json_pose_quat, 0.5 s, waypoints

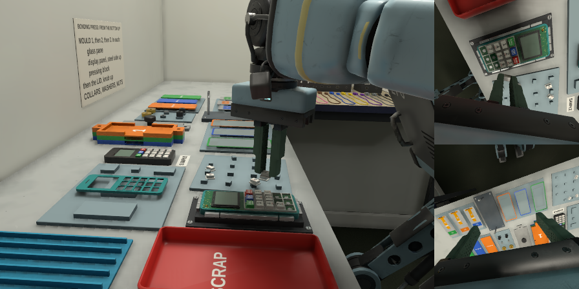R 409 -139 322, 0 0 -100, 0 100 0, 110. L 393 293 62, 0 0 -100, 91 -42 0, 13. Base. Camera 399 785 250, 14 -94 -31, -99 -15 2
{"right": {"position": [0.409, -0.139, 0.322], "rotation": [0.000, 0.000, 1.000, 0.000], "gripper": 0.110}, "left": {"position": [0.393, 0.293, 0.062], "rotation": [0.001, 0.842, 0.540, 0.001], "gripper": 0.013}, "base": [0.000, 0.000, 0.000]}

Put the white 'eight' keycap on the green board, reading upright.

{"right": {"position": [0.409, -0.139, 0.321]}, "left": {"position": [0.374, 0.329, 0.056], "rotation": [-0.001, 0.995, 0.103, 0.000], "gripper": 0.010}}
